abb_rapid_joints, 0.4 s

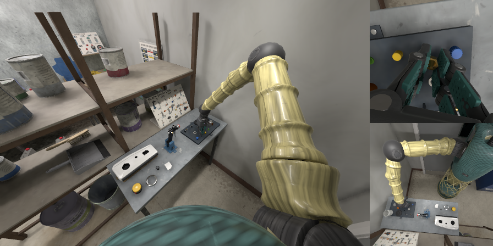R joints 117 29 11 91 -39 -34 10, 767 -389 51, -3 4 -100, -6 100 5, 14. Torso joints 762. Base. Head -19 42. Camera 129 -26 802, 70 -24 -67, -32 -95 0
MoveAbsJ [117.0,28.6,10.8,90.6,-39.0,-33.8,10.4], vmax, fine, tool0;
g_MoveTo 13.8;
Set_torso [762.1];
Set_base [0.0,0.0,0.0];
Set_head [-18.9,41.9];

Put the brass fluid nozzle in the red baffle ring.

MoveAbsJ [108.9,41.1,31.0,82.0,-36.2,-53.9,-28.9], vmax, fine, tool0;
g_MoveTo 0.0;
